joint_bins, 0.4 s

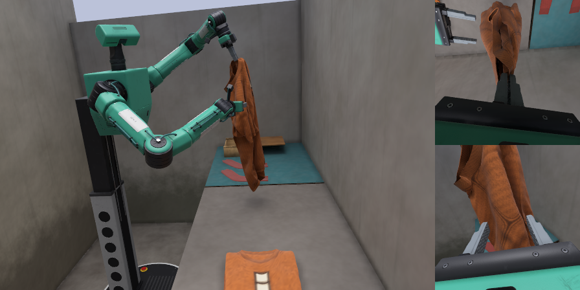R joints 55 36 -57 104 106 -28 -40, 630 17 587, 28 96 -9, 96 -28 0, 67. L joints 125 30 -93 90 -79 93 45, 628 126 807, 38 0 -92, 23 97 10, 3. Torso joints 938. Base. Camera 707 -1529 840, -12 95 -28, 99 10 -8

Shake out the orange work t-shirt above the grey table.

128 127 128 127 128 128 128 155 128 128 128 127 128 128 127 0 128 128 128 128
